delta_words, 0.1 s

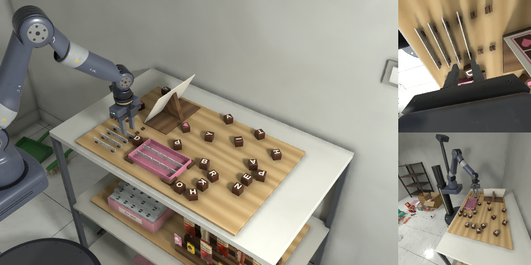R -261 1017 1264, 1 100 0, 60 0 80, 30. Base. Camera 1085, 0 63 77, 100 0 0

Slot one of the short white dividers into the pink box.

R left 25 down 2 away 30 tipaway 0 B500500500
